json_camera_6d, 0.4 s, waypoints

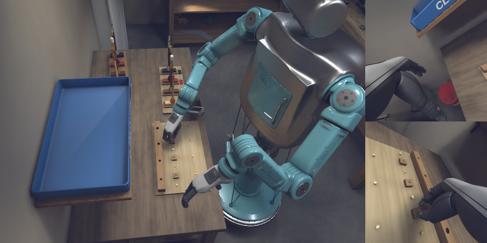R -47 74 1303, -4 63 77, -68 55 -49, 9, tips 15 36 125, 24 59 126, 6 59 125. L 60 223 871, -4 63 77, 90 -31 30, 96, tips 15 12 123, 21 -106 124, 4 -106 125. Base. Camera 1104, 4 -63 -77
{"right": {"position": [-0.047, 0.074, 1.303], "rotation": [0.730, 0.547, -0.409, -0.682, 0.547, -0.485], "gripper": 0.009, "thumb": [0.015, 0.036, 0.125], "index": [0.024, 0.059, 0.126], "middle": [0.006, 0.059, 0.125]}, "left": {"position": [0.060, 0.223, 0.871], "rotation": [-0.425, -0.709, 0.563, 0.905, -0.308, 0.295], "gripper": 0.096, "thumb": [0.015, 0.012, 0.123], "index": [0.021, -0.106, 0.124], "middle": [0.004, -0.106, 0.125]}, "base": [0.000, 0.000, 0.000]}

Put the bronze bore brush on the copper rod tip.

{"right": {"position": [-0.047, 0.074, 1.303], "rotation": [0.730, 0.547, -0.409, -0.682, 0.547, -0.485], "gripper": 0.000, "thumb": [0.016, 0.045, 0.122], "index": [0.023, 0.055, 0.125], "middle": [0.006, 0.056, 0.125]}, "left": {"position": [0.061, 0.223, 0.871], "rotation": [-0.425, -0.709, 0.563, 0.904, -0.308, 0.295], "gripper": 0.096, "thumb": [0.015, 0.012, 0.123], "index": [0.021, -0.106, 0.124], "middle": [0.004, -0.106, 0.125]}, "base": [0.000, 0.000, 0.000]}
